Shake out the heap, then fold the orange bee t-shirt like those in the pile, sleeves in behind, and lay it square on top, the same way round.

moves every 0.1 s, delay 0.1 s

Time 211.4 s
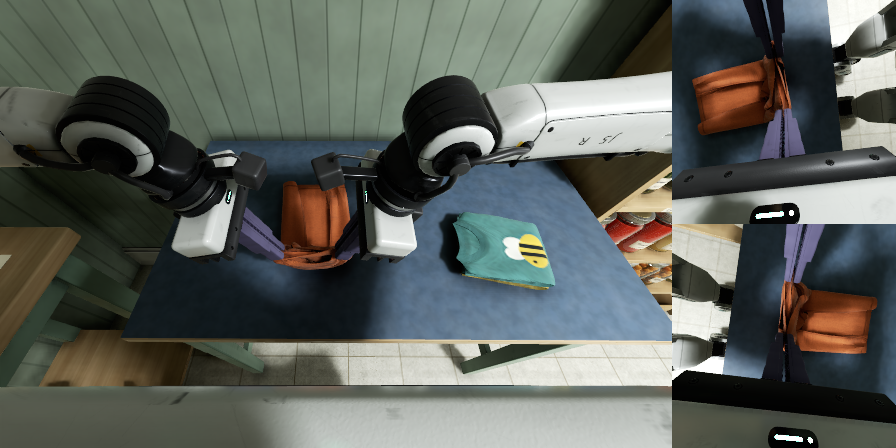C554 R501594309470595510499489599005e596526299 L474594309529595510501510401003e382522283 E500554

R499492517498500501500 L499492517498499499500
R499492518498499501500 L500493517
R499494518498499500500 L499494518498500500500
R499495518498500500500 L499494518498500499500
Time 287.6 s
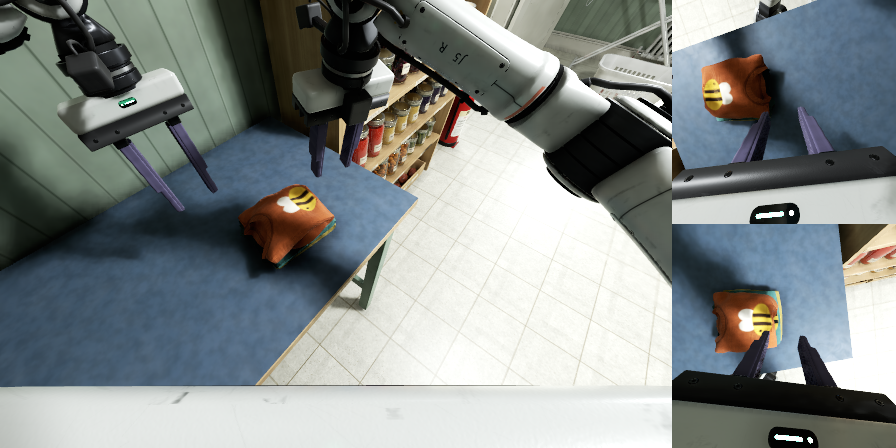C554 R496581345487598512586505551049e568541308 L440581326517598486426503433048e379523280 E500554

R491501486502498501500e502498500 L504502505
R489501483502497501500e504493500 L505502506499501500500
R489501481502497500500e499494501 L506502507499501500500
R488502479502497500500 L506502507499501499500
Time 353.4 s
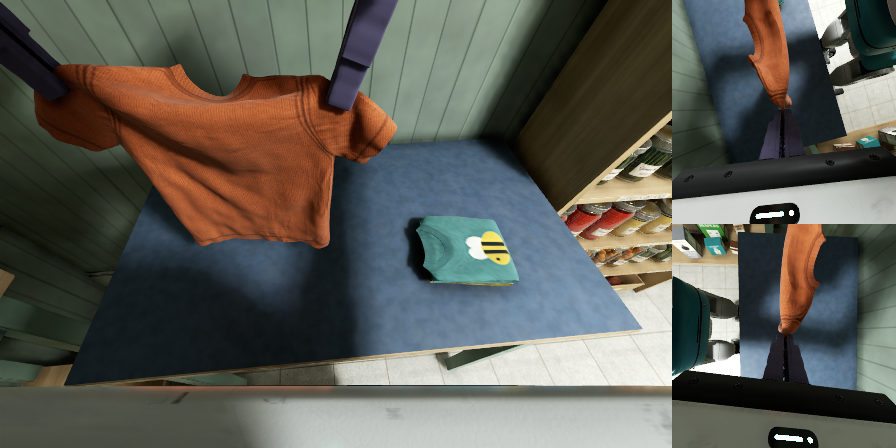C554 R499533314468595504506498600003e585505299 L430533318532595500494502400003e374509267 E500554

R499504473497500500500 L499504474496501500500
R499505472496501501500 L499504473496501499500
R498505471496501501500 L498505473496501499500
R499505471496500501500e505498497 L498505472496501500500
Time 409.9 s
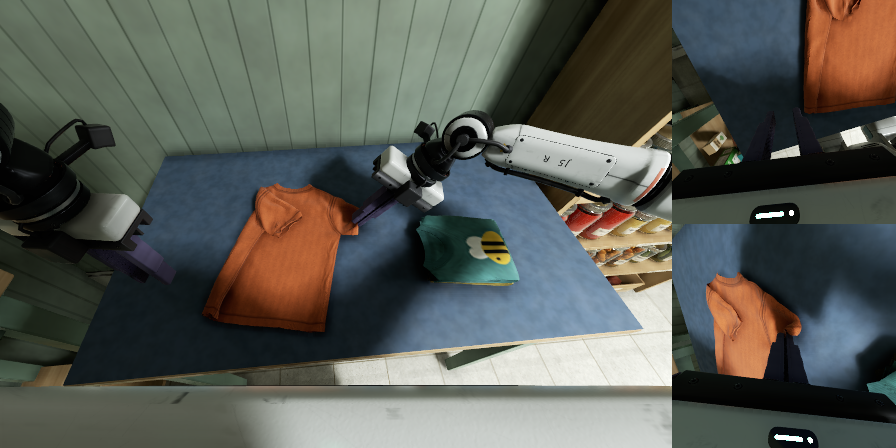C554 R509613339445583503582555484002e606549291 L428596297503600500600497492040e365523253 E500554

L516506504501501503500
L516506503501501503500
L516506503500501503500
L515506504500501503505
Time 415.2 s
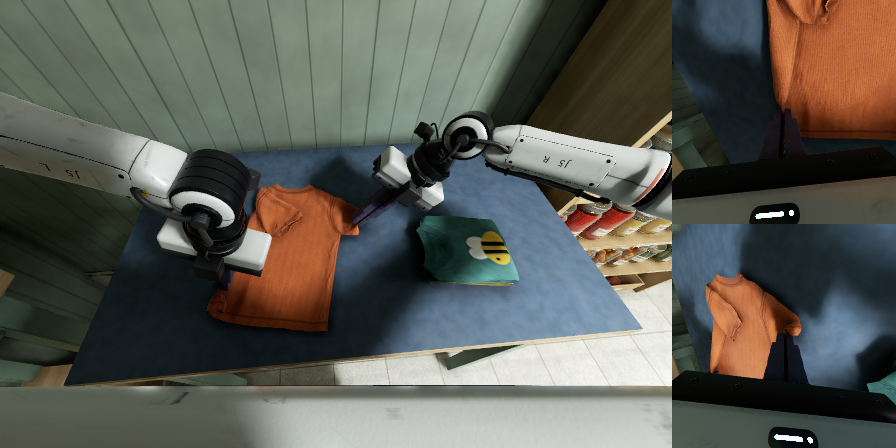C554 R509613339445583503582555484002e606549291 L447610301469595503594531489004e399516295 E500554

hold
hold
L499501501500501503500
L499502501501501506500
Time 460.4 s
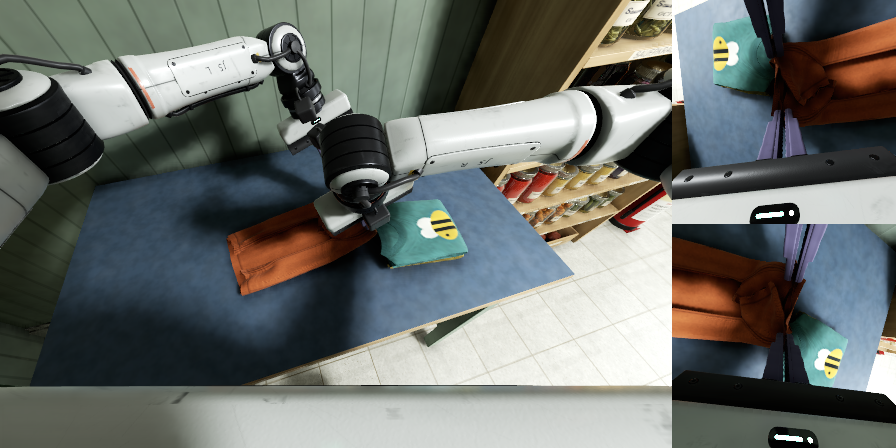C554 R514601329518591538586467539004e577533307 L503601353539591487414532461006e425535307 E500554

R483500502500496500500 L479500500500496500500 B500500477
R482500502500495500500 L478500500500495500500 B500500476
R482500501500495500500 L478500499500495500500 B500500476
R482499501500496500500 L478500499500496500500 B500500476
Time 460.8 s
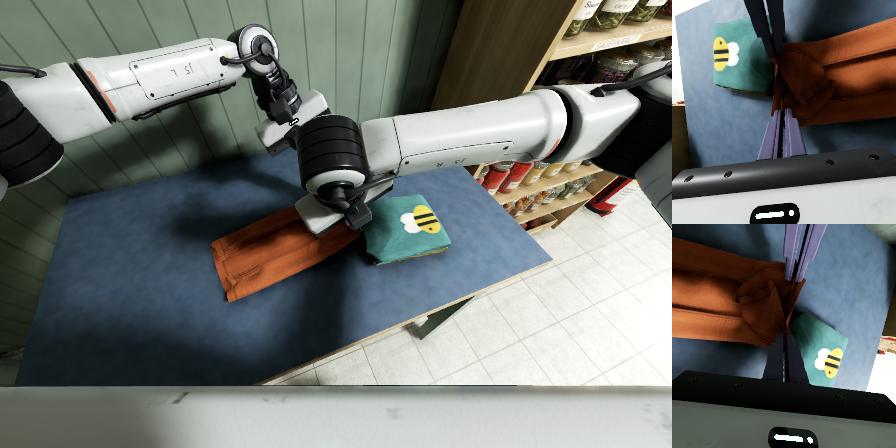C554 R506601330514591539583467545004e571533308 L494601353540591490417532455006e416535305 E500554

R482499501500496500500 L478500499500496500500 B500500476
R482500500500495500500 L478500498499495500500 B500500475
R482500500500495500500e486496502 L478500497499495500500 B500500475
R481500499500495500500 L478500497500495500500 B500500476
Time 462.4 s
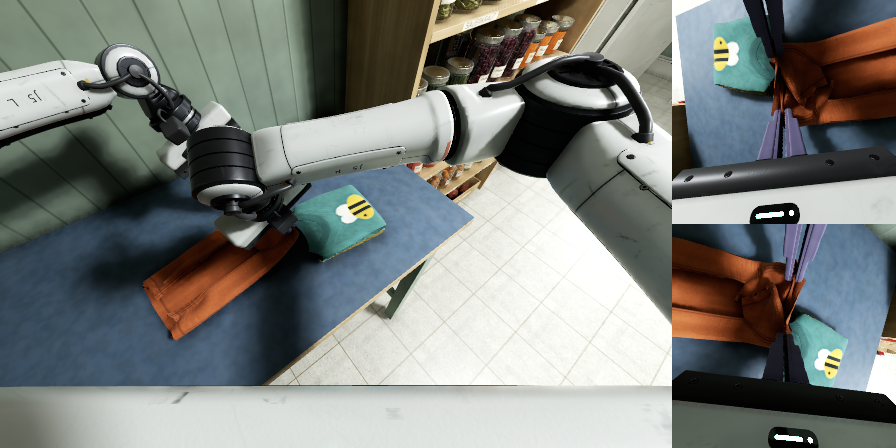C554 R475601327503591542567467566004e547533308 L456601346542591501433532434006e383534285 E500554

R487500497500496500500 L484500495500497500500 B500500484
R487500497500497500500 L485500495500497500500 B500500485
R488500496500497500500 L486500494500497501500 B500500486
R489500496500497500500 L487500494500497501500 B500500488
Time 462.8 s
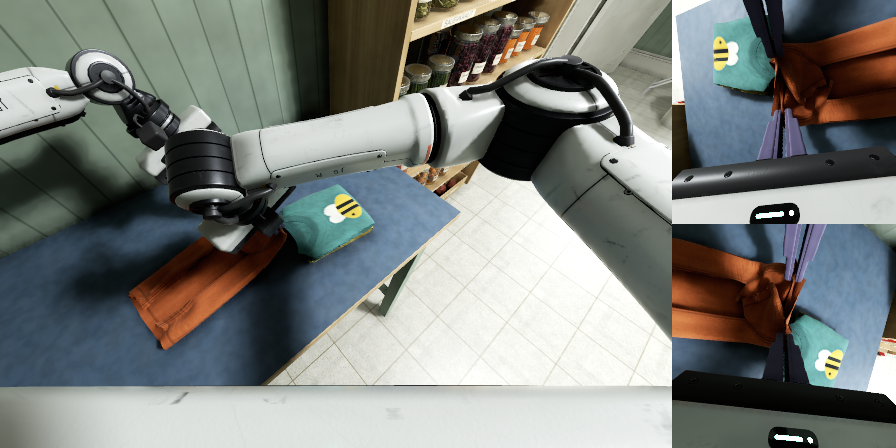C554 R469602326501591541564468570004e543533307 L449601344542591504436532430006e378534280 E500554

R490500497500497500500 L488500495500497500500 B500500489
R491500498500498500500 L489500495500497500500 B500500490
R492500498500498500500 L490500496 B500500491
R492500497 L491500496500498500500 B500500492
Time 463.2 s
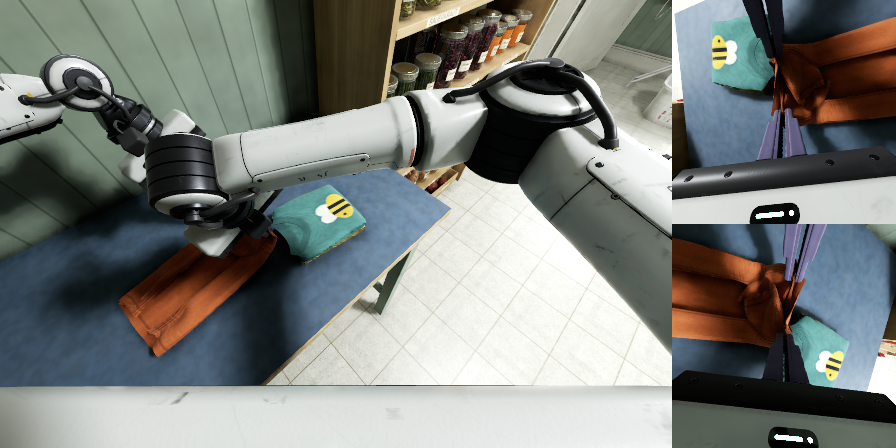C554 R464602325499591541561468573004e539533306 L444602341541591506439532427006e375534275 E500554

R493500497501498500500 L492500496 B500500494
R495500498 L493500497500498500500 B500500495
R496499499500499500500 L495500498 B500500496
R496499499 L496500498
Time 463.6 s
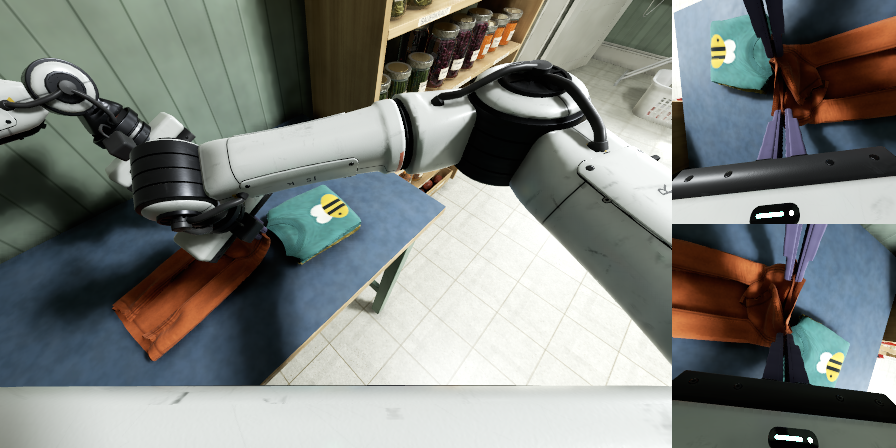C554 R461602323498591542558467574004e537533306 L440601340541591507441532426006e373534272 E500554

R496500499500499500500 L496500498
R497500499 L497500498500499500500
hold
R500500499 L499500500
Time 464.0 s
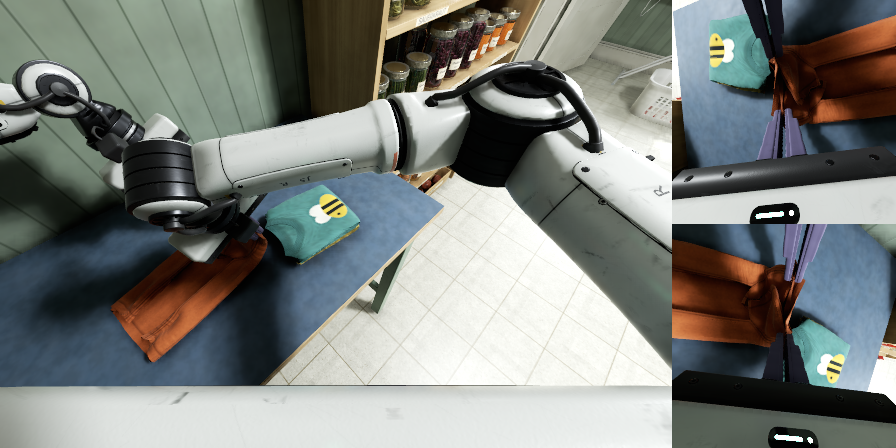C554 R460601323497591542557467575004e536533305 L439601339541591507442532425006e372534270 E500554

hold
R500500500
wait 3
R501499499 L501499500
R501499499500501501500 L503498500500501500500
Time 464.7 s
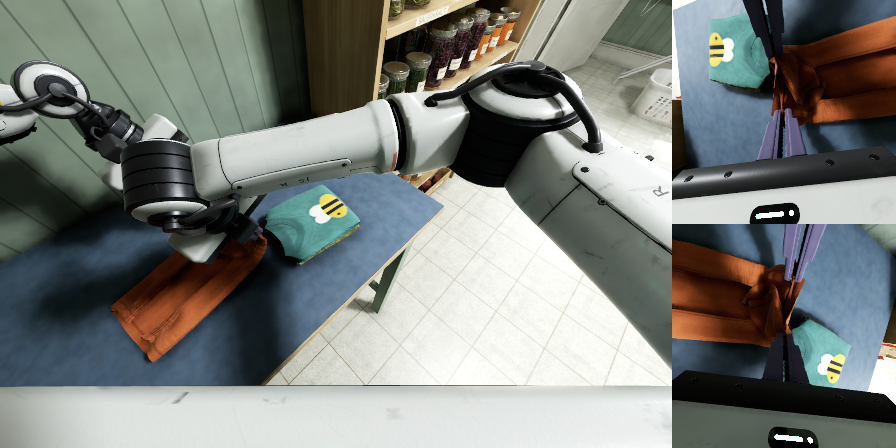C554 R460601323497591542557467575004e536533305 L438602339541591507442532425006e371534270 E500554

R503498499500502501500 L505497500500502500500
R505497498500503501500 L506497500499503500500
R506495497499503501500 L507496500499503501500
R506495497499503501500 L509495499499503501500
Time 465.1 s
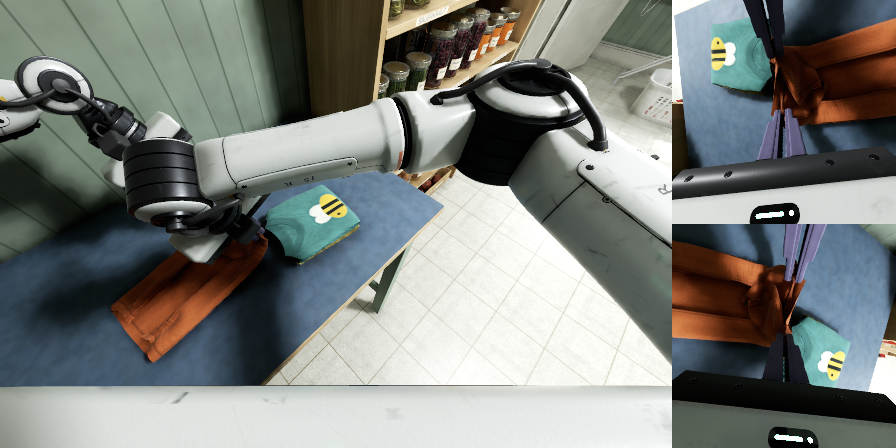C554 R461601322497591542560468574004e537533306 L440600339541591506440532426006e372534272 E500554

R507495497499504501500 L510495499499504501500
R508495497499505501500 L510495499499504501500
R508495496499504500500 L510494500499504501500
R508495496499504500500 L510494500499504501500
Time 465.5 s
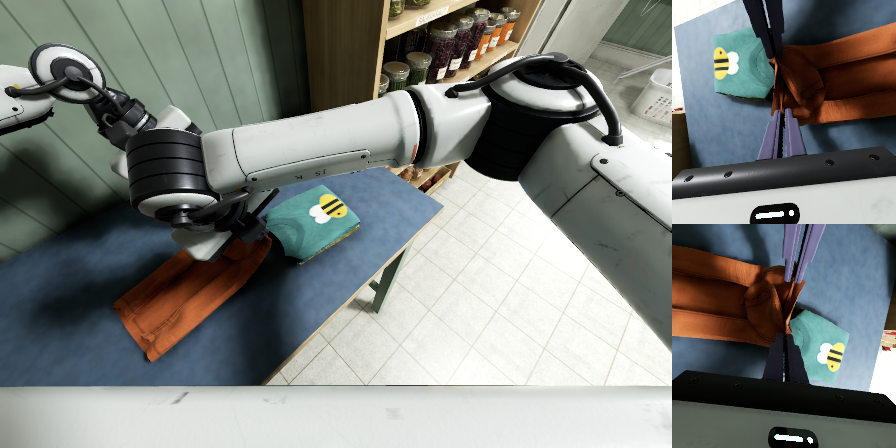C554 R464598321498591540564470571004e540532306 L444598339540592502436530429006e375533275 E500554

R508495497499504501500 L510495499499504501500
R508495497499504501500 L510496499499504501500
R507496497499504501500 L510496499499503501500
R507497497499503501500 L509497499499503501500
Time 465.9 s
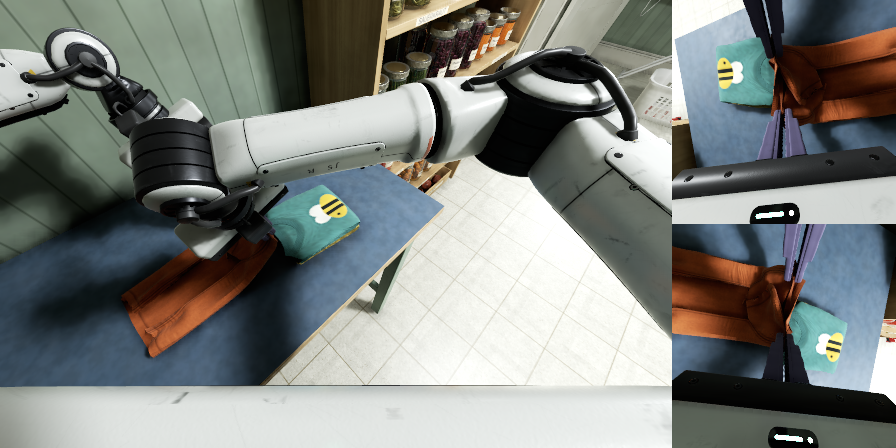C554 R467596319499592539569472567004e542531307 L449596338539592498431527433006e378532279 E500554

R507497497499503501500 L509497499499503501500
R507496497499504501500 L509496499499503501500
R506496497499504501500 L509496499499503501500
R507497497500503501500 L509497499500504501500
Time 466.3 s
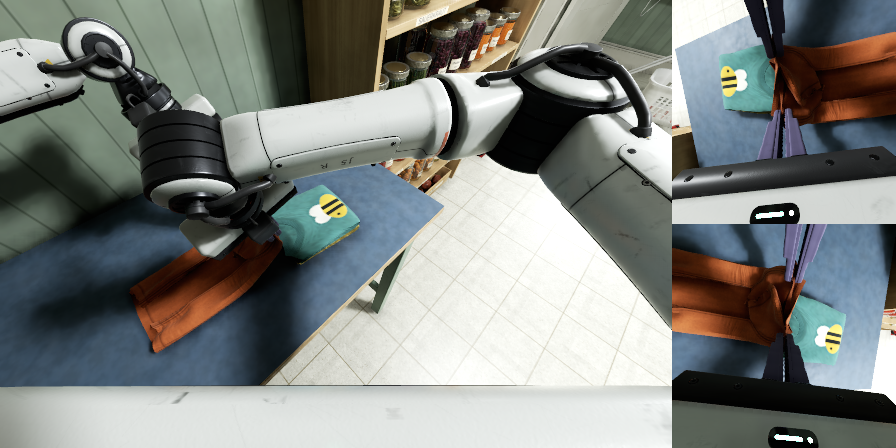C554 R471594318499593538572474564004e545531308 L453594338537593495428525436006e381531283 E500554

R508497497500503502500 L509497499500504501500
R507497497500503502500 L509497499499503501500
R507497498499503501500 L509497500499502501500
R507497499500503501500 L509497501500502501500
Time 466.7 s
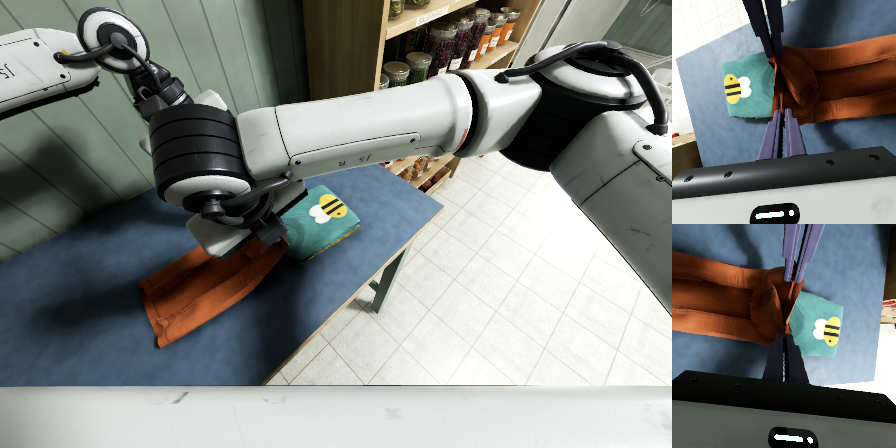C554 R474593316498593538576476561004e548531308 L457593337535593492424523439006e384531286 E500554

R507497500500502501500 L509497501500502501500
R507497501500502500500 L509497502500502500500
R508498502 L508497503
R508498502500501500500 L508497503500501500500
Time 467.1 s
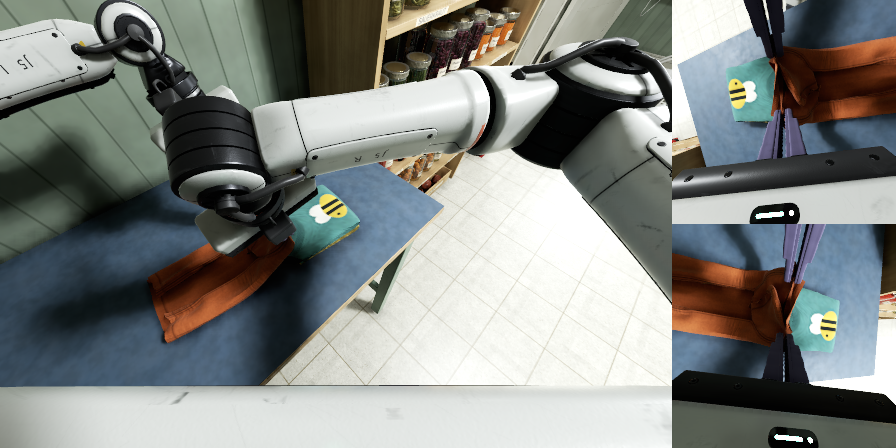C554 R477592317499593538578477558004e551530309 L461592338534594491422522442006e387530289 E500554

R508497502501501501500 L509497503501501501500
R508497503 L510498504
R509498504500501500500 L510498505501501500500
R509498505500502500500 L509497505e508495506
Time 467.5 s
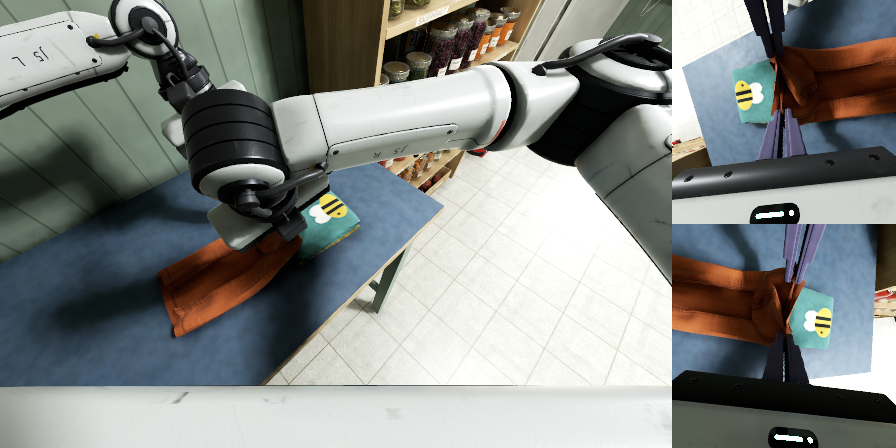C554 R480591318498592539579477557004e555530309 L465591339533594491421522443006e390529292 E500554

R510498505 L510497505501501501500
R510498504501501501500 L510498505
R510498505 L510499505
R509498506 L510498506
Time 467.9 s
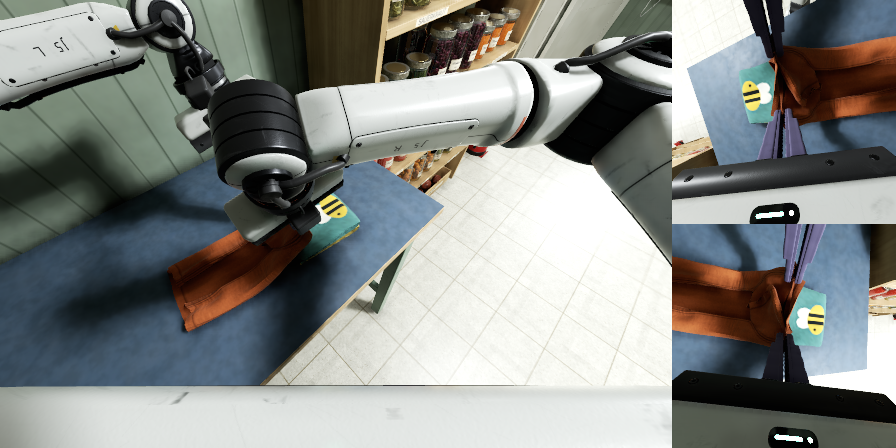C554 R485590320498592539580478556004e559530309 L469590342532594491420522444006e394528294 E500554

R509498506501500500500 L510498506501500500500
R509498505 L510498506
R510498506 L510498507501500501500
R510498507501500501500 L510498508501500501500
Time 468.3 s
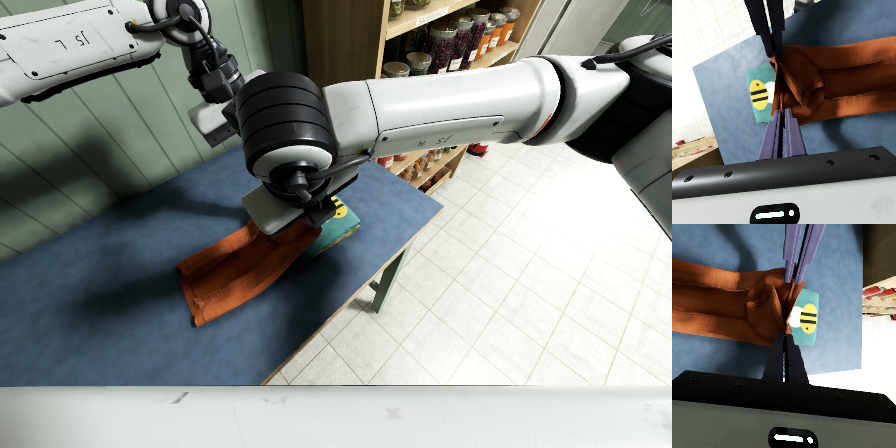C554 R489589322498592540580477556004e564529309 L474589344532594492420523444006e398527297 E500554

R511498509 L511498508502500500500
R512497509501500500500 L512497509502499500500
R513497510502500500500 L512497510502499500500
R513498510502499500500 L512498510
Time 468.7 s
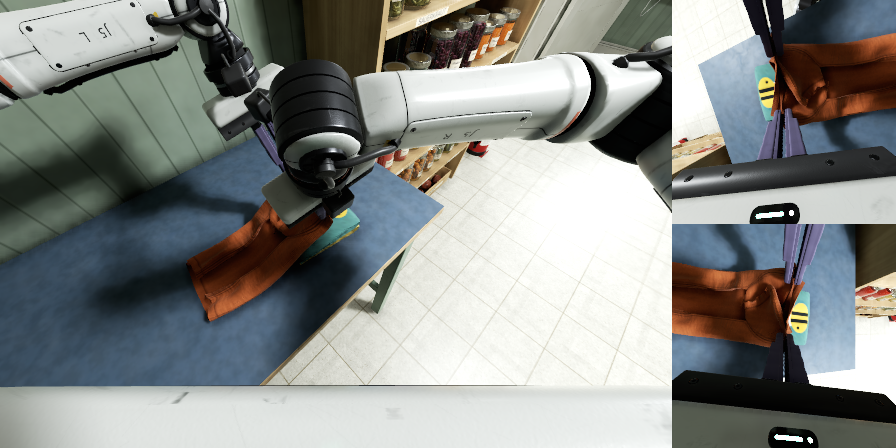C554 R494588326497591541580477556004e570529308 L478588348531595494420523444006e403527300 E500554

R513498509 L512498509502499500500
R512498509501499500500 L512498509
R511498509502500500500 L511498509502499500500
R511499509502500499500 L510499508
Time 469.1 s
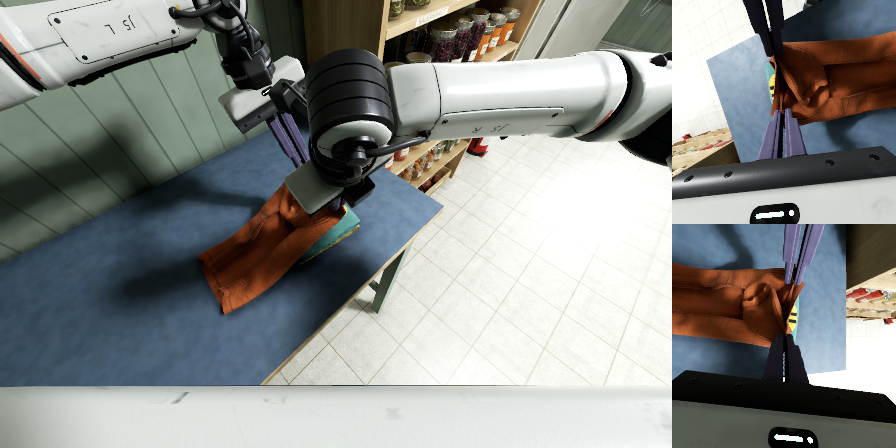C554 R499587330496590543579476556004e577529307 L484587352531595496421524444006e409526302 E500554

R509499507 L508499507
R507499506501500500500 L507499506501499499500
R505499504501500500500 L505499504
R503499502 L503499503501500500500
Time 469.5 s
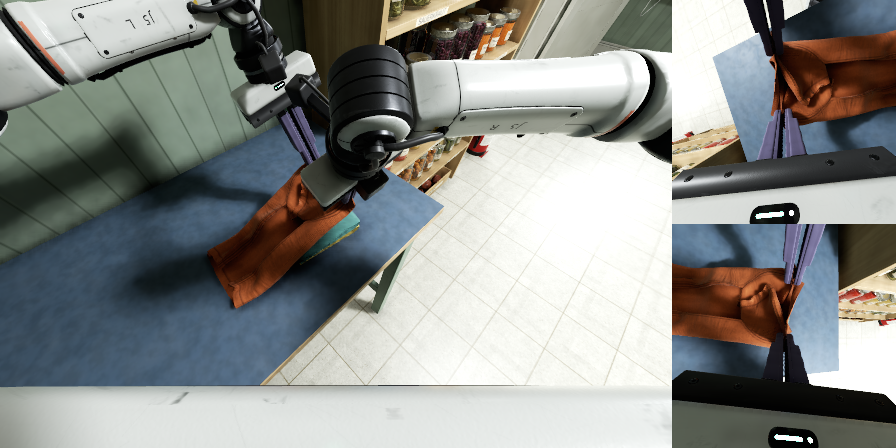C554 R503587333497589545579474556004e580529306 L488587355532595498421525443006e413526304 E500554

hold
hold
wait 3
R501500501
R502500501501500500500 L501500501501500500500
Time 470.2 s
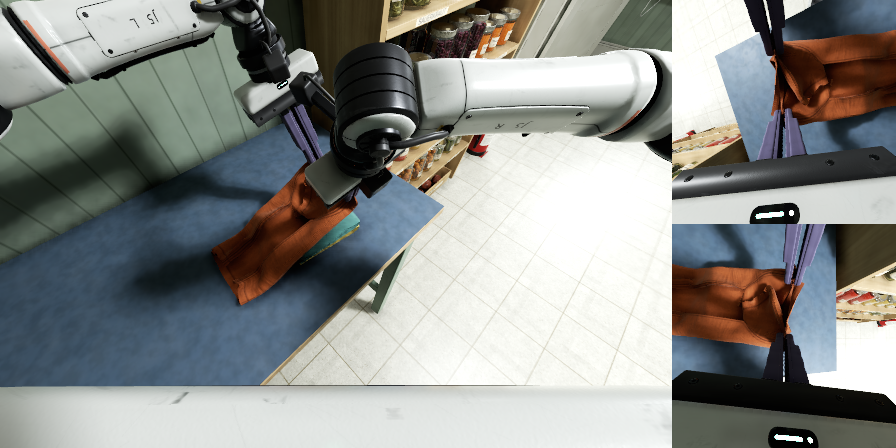C554 R504586334497589545579474556004e581529306 L488586356532595499421526444006e413526304 E500554

R503500502 L503500502
R504499503 L504499502
R506499504 L505499504
R506499505501500500500 L506499505501499500500
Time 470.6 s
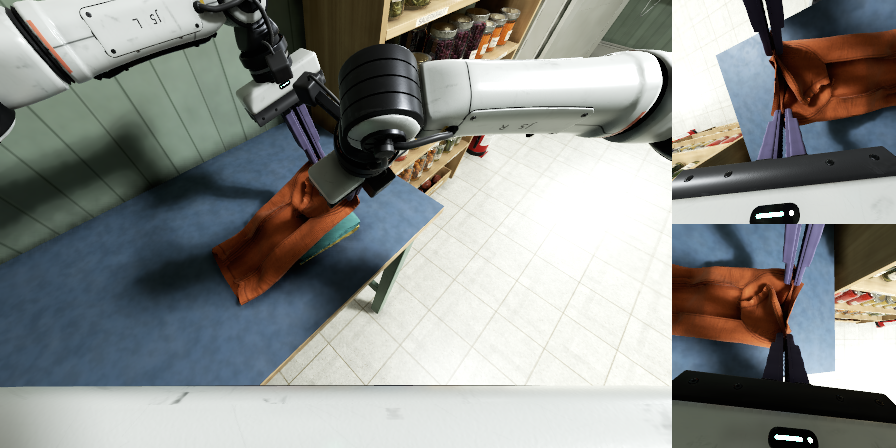C554 R505586335497589546578474556004e582529305 L489586357532595500421526444006e414526304 E500554

R507499505 L507499505
R508498506501499500500 L507498506501500500500
R508498507501499500500 L509498506502500499500
R509498507502500500500 L509498507
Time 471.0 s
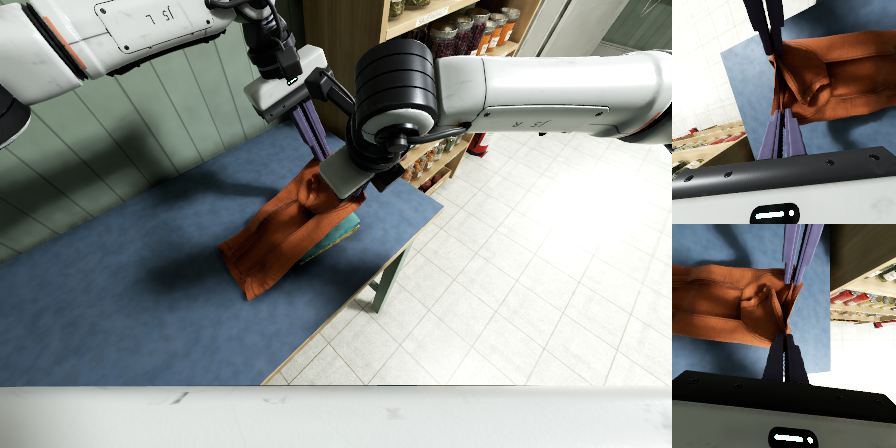C554 R508586337496588547578473557004e586529304 L492586359532595501422527444006e418526305 E500554

R510498507 L509499507501499500500
R510498508501500500500 L510499507501499500500
R511498508501500500500 L510498508502500500500
R510498508502500499500 L510498509502500500500
